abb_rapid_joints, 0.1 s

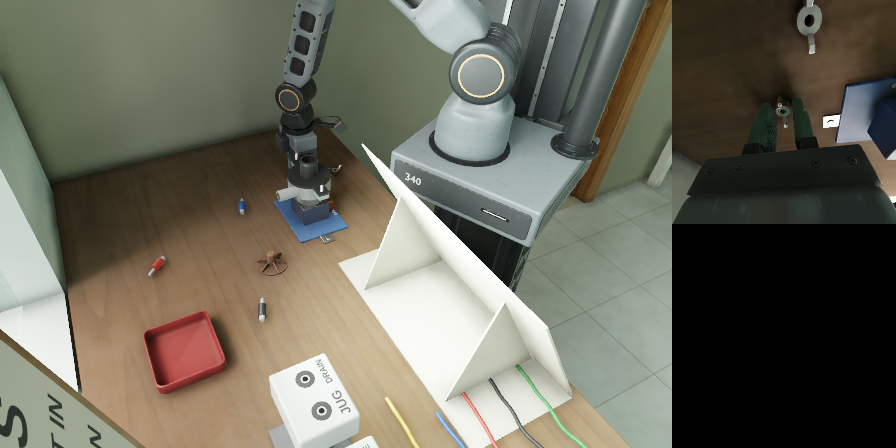R joints 73 46 119 0 15 -48, 172 -357 28, 0 -1 -100, 42 91 0, 22. Torso joints 575. Base. Camera 904 331 722, -59 -47 -66, -62 78 1
MoveAbsJ [72.6,46.5,118.5,0.5,14.6,-48.0], vmax, fine, tool0;
g_MoveTo 22.3;
Set_torso [575.0];
Set_base [0.0,0.0,0.0];

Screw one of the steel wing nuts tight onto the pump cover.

g_MoveTo 0.3;
